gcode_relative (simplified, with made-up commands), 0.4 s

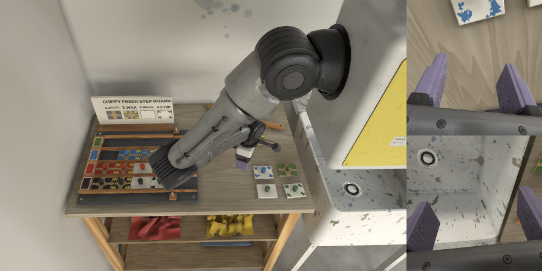R 222 -185 1028, -2 13 -99, -24 96 13, 94. L 255 222 883, 0 0 -100, -91 42 0, 60. Base. Camera -408 394 1743, 67 -2 -74, -2 -100 0

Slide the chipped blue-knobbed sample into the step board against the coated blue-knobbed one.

T2 G91 G1 X-17.1 Y-66.1 Z-2.4
